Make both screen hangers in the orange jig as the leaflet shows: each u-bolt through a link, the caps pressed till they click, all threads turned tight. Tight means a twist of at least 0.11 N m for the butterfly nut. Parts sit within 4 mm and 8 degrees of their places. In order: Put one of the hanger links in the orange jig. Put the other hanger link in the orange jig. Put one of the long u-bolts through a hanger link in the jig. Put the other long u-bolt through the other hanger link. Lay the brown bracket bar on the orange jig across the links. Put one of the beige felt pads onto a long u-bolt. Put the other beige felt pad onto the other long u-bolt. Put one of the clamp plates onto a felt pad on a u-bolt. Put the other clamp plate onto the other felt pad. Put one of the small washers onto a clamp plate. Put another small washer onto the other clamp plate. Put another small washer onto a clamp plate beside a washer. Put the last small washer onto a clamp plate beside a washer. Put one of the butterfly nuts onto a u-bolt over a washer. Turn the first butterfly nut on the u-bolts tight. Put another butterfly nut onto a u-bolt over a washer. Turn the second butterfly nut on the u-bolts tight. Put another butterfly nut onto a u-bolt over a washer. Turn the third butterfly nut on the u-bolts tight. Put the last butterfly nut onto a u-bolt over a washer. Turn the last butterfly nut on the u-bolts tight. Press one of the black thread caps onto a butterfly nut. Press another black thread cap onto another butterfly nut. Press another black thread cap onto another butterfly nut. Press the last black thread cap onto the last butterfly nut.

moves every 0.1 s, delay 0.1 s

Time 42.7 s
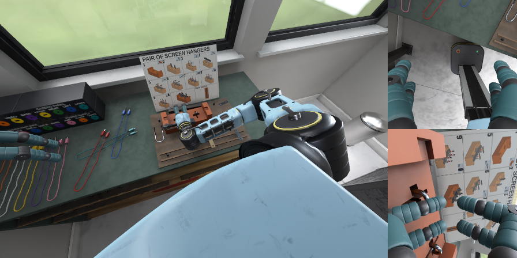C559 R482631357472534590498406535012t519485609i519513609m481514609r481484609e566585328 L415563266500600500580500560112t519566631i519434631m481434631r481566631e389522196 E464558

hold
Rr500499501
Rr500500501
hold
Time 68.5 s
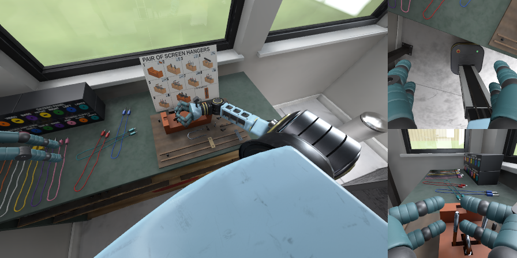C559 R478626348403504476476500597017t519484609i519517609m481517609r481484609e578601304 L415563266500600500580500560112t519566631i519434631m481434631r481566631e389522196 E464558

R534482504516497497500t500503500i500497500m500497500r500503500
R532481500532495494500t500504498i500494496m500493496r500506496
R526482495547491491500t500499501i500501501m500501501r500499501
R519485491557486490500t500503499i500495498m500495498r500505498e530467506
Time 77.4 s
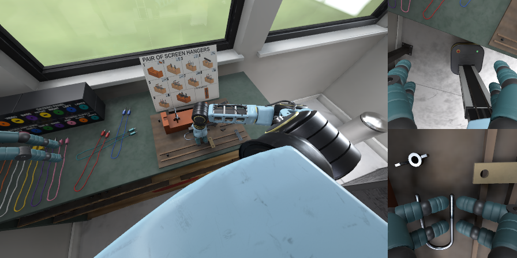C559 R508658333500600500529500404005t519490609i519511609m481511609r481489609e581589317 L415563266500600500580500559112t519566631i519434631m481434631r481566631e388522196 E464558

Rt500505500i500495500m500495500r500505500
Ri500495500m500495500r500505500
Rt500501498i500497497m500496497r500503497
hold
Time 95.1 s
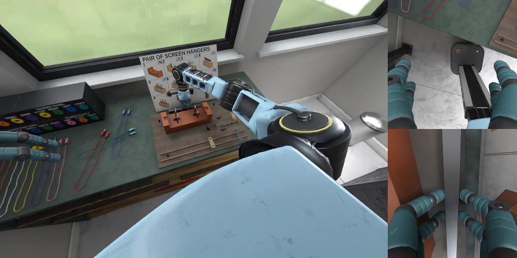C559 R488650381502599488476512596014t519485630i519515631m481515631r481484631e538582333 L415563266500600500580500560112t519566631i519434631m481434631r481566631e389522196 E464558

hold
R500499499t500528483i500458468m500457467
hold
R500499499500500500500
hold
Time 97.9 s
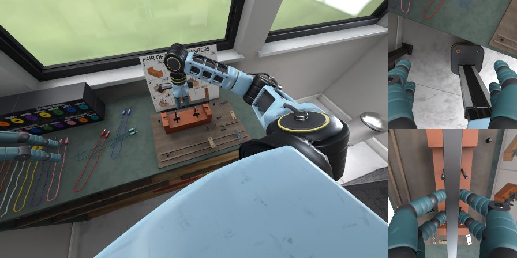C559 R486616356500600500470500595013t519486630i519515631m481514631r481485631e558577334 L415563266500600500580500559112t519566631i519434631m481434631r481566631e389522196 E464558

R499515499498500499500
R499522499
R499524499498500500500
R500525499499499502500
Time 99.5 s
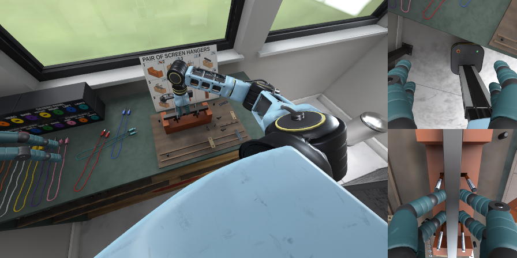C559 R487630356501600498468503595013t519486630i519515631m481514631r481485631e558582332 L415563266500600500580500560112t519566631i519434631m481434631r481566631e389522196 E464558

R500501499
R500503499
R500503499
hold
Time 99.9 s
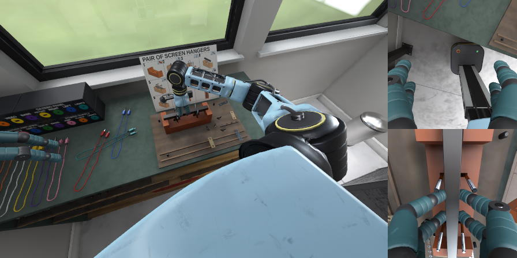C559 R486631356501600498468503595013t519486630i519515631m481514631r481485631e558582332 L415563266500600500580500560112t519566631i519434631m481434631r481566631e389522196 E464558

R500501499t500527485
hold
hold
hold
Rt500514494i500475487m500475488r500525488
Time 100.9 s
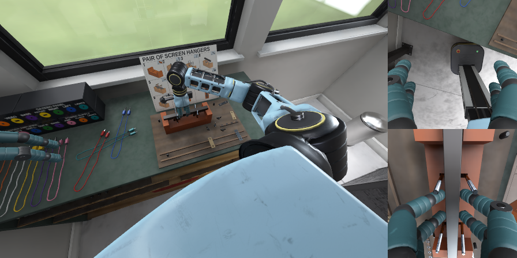C559 R486631356501600498468503595020t519482630i519518631m481518631r481482631e558582332 L415563266500600500580500560112t519566631i519434631m481434631r481566631e389522196 E464558

Rt500496501i500504500m500505500r500495500
Rm500502500r500498500
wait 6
R500490499e500494503
R500481499
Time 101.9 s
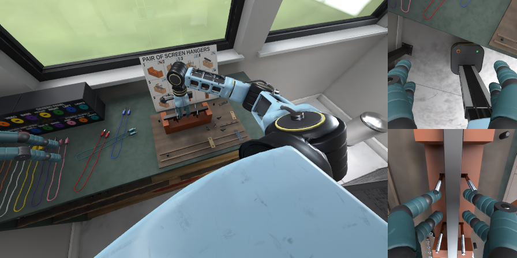C559 R486631356501600498468503595029t519477631i519523631m481523631r481477631e558582332 L415563266500600500580500560112t519566631i519434631m481434631r481566631e389522196 E464558

R501472499
R501470499
R501476499
hold
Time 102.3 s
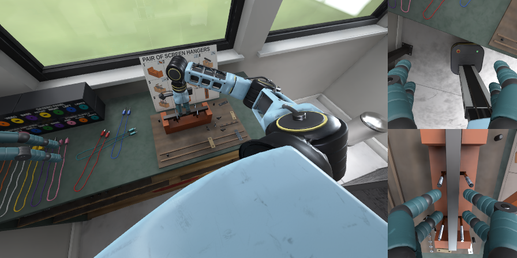C559 R486625356501600498468502595029t519477631i519523631m481523631r481477631e558579333 L415563266500600500580500560112t519566631i519434631m481434631r481566631e389522196 E464558

hold
hold
hold
hold
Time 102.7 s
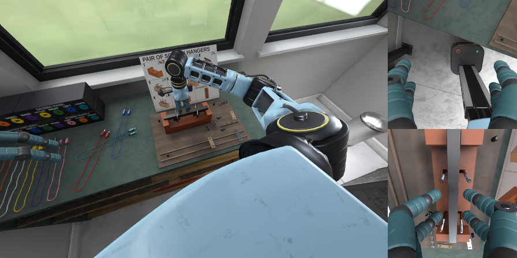C559 R487621356501600498468502595030t519477631i519523631m481523631r481477631e558578334 L415563266500600500580500560112t519566631i519434631m481434631r481566631e389522196 E464558

Rt500498501i500502501m500502501r500498501
Rt500487503i500513503m500513503r500487503
Rt500473503i500528503m500528503r500472503
Rt500463500i500538500m500538500r500462500
Rt500470498i500533498m500533498r500467498
Rt500481497
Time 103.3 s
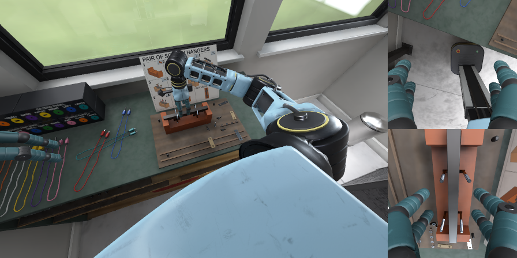C559 R487621356501600498468503595087t519447634i519551634m481551634r481449634e558578334 L415563266500600500580500560112t519566631i519434631m481434631r481566631e389522196 E464558

Rm500510497
hold
Ri500502499m500502499r500498499
R502499498500498500500t500511499i500489499m500489499r500511499
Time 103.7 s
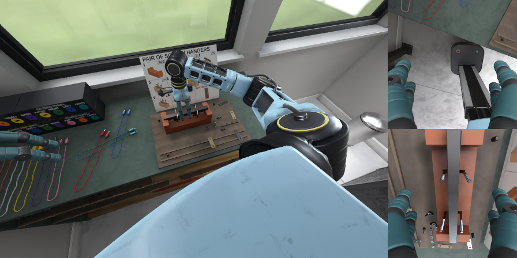C559 R487621356501600498468503595112t519435632i519565632m481565631r481435632e558578334 L415563266500600500580500560112t519566631i519434631m481434631r481566631e389522196 E464558

R505498495500495500500m500488500
R509497492500489501500t500510500m500488500r500511500
R515495487500482501500t500511500i500490500m500489500r500511500
R520493484500476501500t500512498i500489499m500489499r500511499
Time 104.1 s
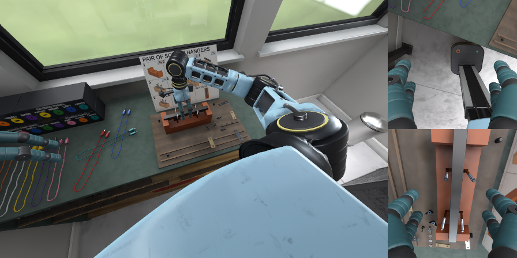C559 R489621354501600498459502591090t519447632i519554631m481553631r481447631e561578333 L415563266500600500580500560112t519566631i519434631m481434631r481566631e389522196 E464558

R524492481500472500500t500511496i500488496m500489495r500511496
R526493479500470500500t500512488i500489491m500488489r500511490
R526494479500469500500t500516483i500483483m500483483r500517483
R526495478500468501500t500514485i500485484m500485485r500515484
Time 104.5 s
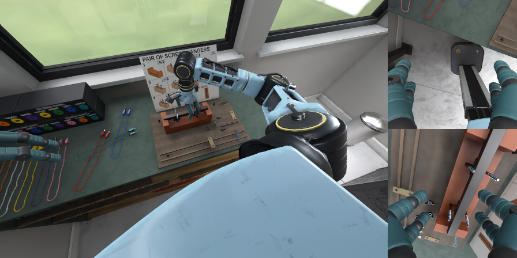C559 R496618348501600499434501575058t519464621i519539624m481538623r481461624e569575332 L415563266500600500580500560112t519566631i519434631m481434631r481566631e389522196 E464558

R526496479500468500500t500510489i500488487m500489488r500512487
R527497478500468500500t500508494i500492491m500492492r500508491
R527499478500468500500t500506497i500492495m500492495r500508495
R526503479500468500500t500503498i500493497r500507497
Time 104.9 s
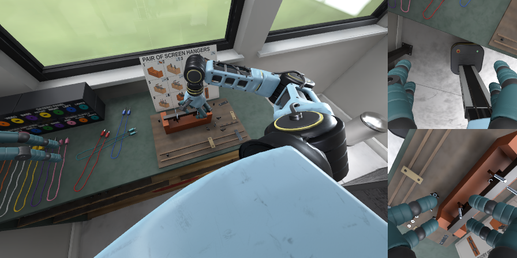C559 R504618342500600500412500548032t519477610i519525611m481525611r481475610e579570329 L415563266500600500580500560112t519566631i519434631m481434631r481566631e389522196 E464558

R526508479499469500500t500502499i500499499m500499499r500502499
R524514480500471500500i500498499m500498499r500502499
R522519482500474500500
R520524484500476500500r500501500
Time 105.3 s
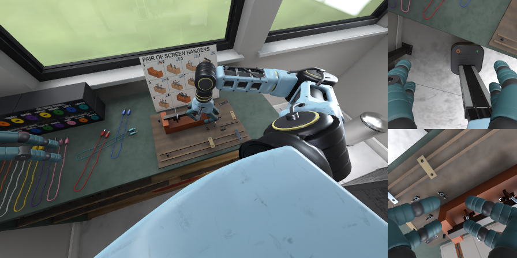C559 R511621336500600500401500517027t519478609i519522609m481522609r481478609e587565325 L415563266500600500580500560112t519566631i519434631m481434631r481566631e388522196 E464558

R518527485500479500500
R516529486500480500500
R515529487500481500500
R516530487500481500500
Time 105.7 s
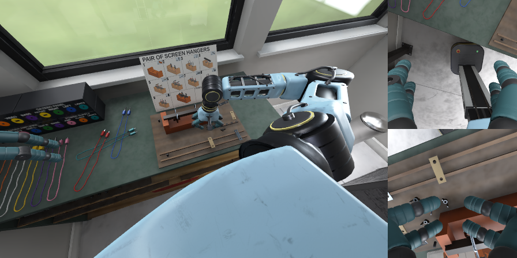C559 R516629332500600500400500497027t519479609i519521609m481521609r481479609e591563323 L415563266500600500580500560112t519566631i519434631m481434631r481566631e388522196 E464558

R516530487500482500500
R515528487500483500500
R513525489500485500500
R510518492500488500500
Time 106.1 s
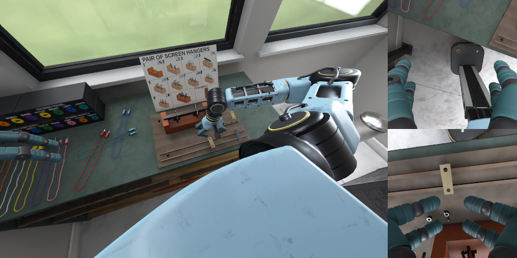C559 R521639328500600500403500476027t519479609i519521609m481521609r481479609e594561321 L415563266500600500580500560112t519566631i519434631m481434631r481566631e388522196 E464558

R506511494
R503505497
hold
hold
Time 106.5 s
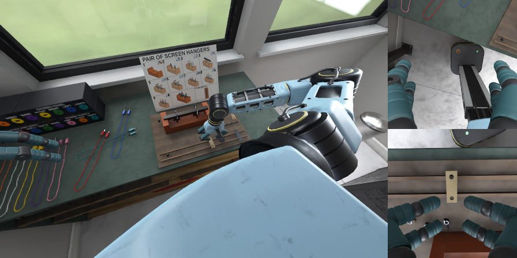C559 R523642327500600500405500470027t519479609i519521609m481521609r481479609e594561320 L415563266500600500580500560112t519566631i519434631m481434631r481566631e388522196 E464558

hold
R501506497
R502513494
R503522491
R503528489
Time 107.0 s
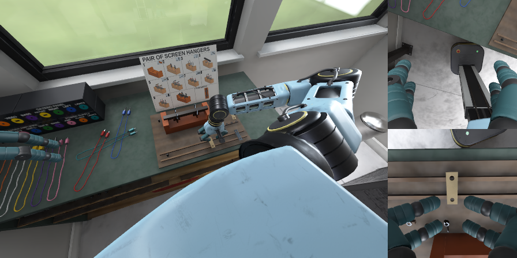C559 R523644327500600500405500470027t519479609i519521609m481521609r481479609e594561320 L415563266500600500580500559112t519566631i519434631m481434631r481566631e388522196 E464558

R503528491
R502526494
R501519496
R501514498
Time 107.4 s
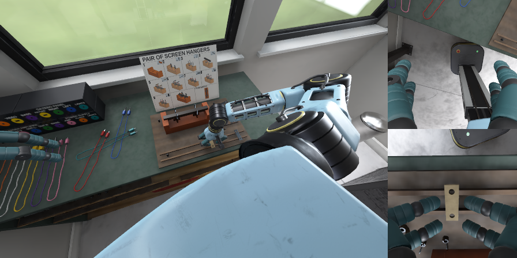C559 R524653324500600500405500470027t519479609i519521609m481521609r481479609e593566320 L415563266500600500580500560112t519566631i519434631m481434631r481566631e388522196 E464558

hold
hold
hold
Rt500505500i500495500m500495500r500505500
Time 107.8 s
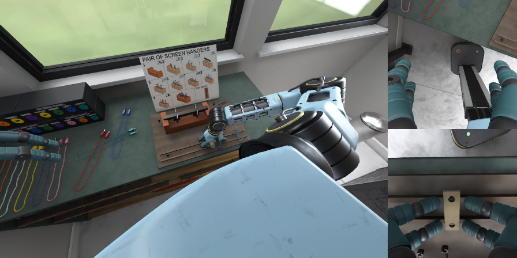C559 R524656324500600500405500470026t519479609i519521609m481521609r481479609e592567320 L415563266500600500580500560112t519566631i519434631m481434631r481566631e388522196 E464558

hold
Rt500505500i500495500m500495500
Rt500505500i500495500m500495500r500505500
Rt500505500i500495500m500495500r500505500
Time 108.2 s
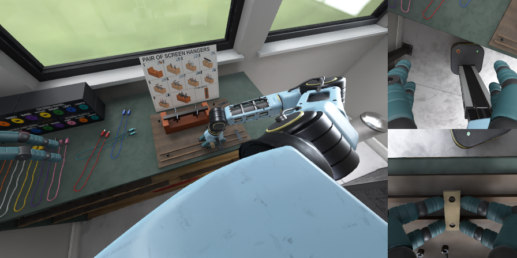C559 R524656324500600500405500470016t519484609i519516609m481516609r481484609e592567320 L415563266500600500580500560112t519566631i519434631m481434631r481566631e388522196 E464558

Rt500505500i500495500m500495500r500505500
Rt500500499i500499499m500499499r500501499
R500501499t500502498i500496497m500496497r500503497
Ri500497497m500497497
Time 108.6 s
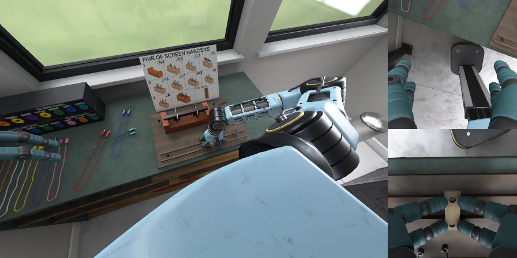C559 R524655324500600500405500470010t519487608i519513608m481513608r481487608e593567320 L415563266500600500580500560112t519566631i519434631m481434631r481566631e388522196 E464558

Rt500503499i500495498m500495498r500505498
Ri500495498m500495498
Rt500504499r500506498
Rt500504498i500494497m500494497r500507497
Rt500505497i500493496m500493496r500507496
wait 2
R500496499
R500488500
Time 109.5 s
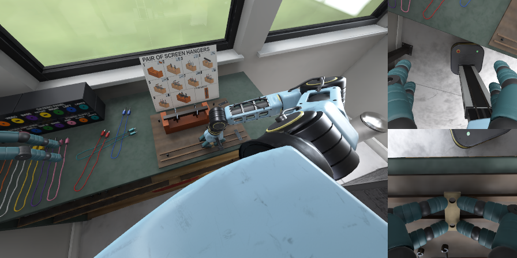C559 R524655324500600500405500470010t519487608i519513608m481513608r481487608e593567320 L415563266500600500580500560112t519566631i519434631m481434631r481566631e388522196 E464558

R498473504
R496458509501500501500
R492445516i500492495m500492495r500508495
R489437523501500501500
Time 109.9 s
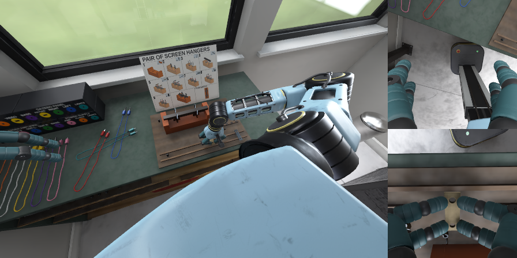C559 R522645326499600501405500470010t519487608i519513609m481513609r481487608e594562320 L415563266500600500580500559112t519566631i519434631m481434631r481566631e388522196 E464558

R486433529
R483434534500500502500
R479447543501500502500
R474463554501500503500
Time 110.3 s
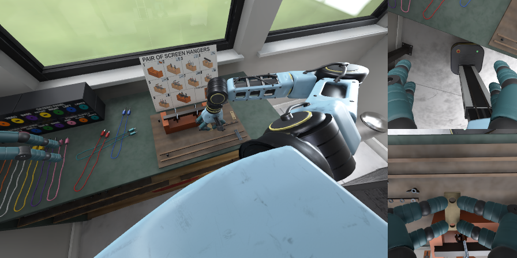C559 R518625337498600501405498470010t519487608i519513609m481513609r481487608e593559322 L415563266500600500580500560112t519566631i519434631m481434631r481566631e388522196 E464558

R470479561502500503500e469526520
R469490563502500503500e464526521
R472496555502499503500
R478498542
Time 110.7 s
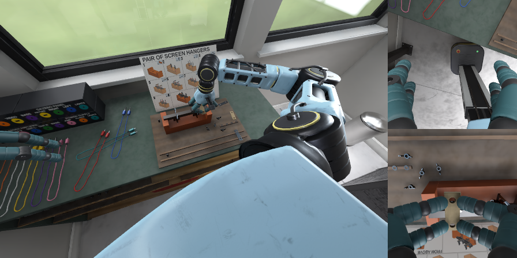C559 R508620355495600502405496470010t519487608i519513609m481513609r481487608e583567328 L415563266500600500580500559112t519566631i519434631m481434631r481566631e388522196 E464558

R487499526502500502500
hold
hold
R499500501
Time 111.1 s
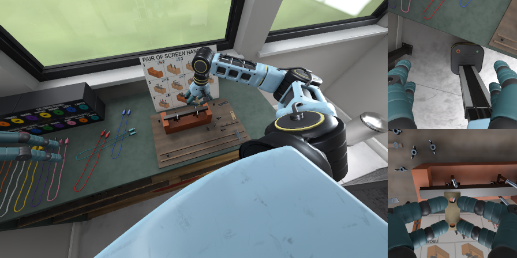C559 R505620362494600503405495470010t519487608i519513609m481513609r481487608e579569329 L415563266500600500580500559112t519566631i519434631m481434631r481566631e389522196 E464558

hold
hold
R497507495501500496500
R496514492502500492500
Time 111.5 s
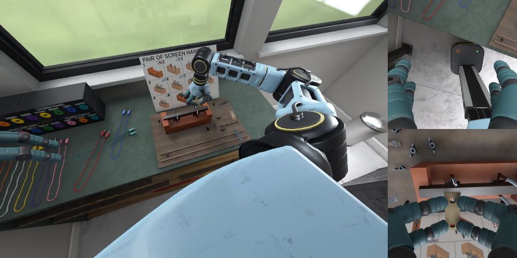C559 R505621362494600504405495470010t519487608i519513609m481513609r481487608e578569330 L415563266500600500580500560112t519566631i519434631m481434631r481566631e388522196 E464558

R496519491502500491500
R497519493
R498516496
R500512498
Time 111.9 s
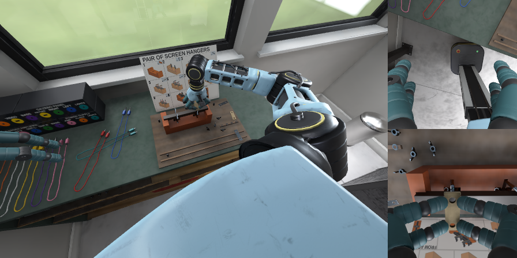C559 R504627360501600505405503470010t519487608i519513609m481513609r481487608e575572330 L415563266500600500580500559112t519566631i519434631m481434631r481566631e389522196 E464558

R501508499
hold
hold
hold
